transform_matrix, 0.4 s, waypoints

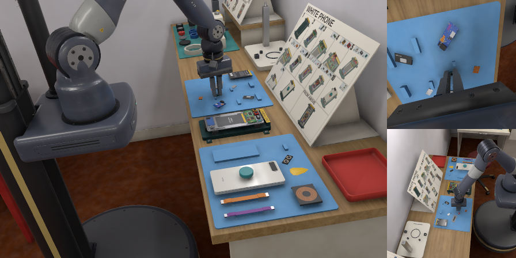R 444 209 19, 1 1 -100, -99 -14 -1, 9. Base. Camera 316 -914 593, 2 85 -53, 99 -10 -12
matrix: 0.144 -0.989 0.010 0.444 -0.990 -0.144 0.006 0.209 -0.004 -0.011 -1.000 0.019; gripper: 0.009
base: 0.000 0.000 0.000

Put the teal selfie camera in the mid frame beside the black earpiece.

matrix: 0.136 -0.991 0.009 0.446 -0.991 -0.136 0.004 0.205 -0.003 -0.010 -1.000 0.041; gripper: 0.007
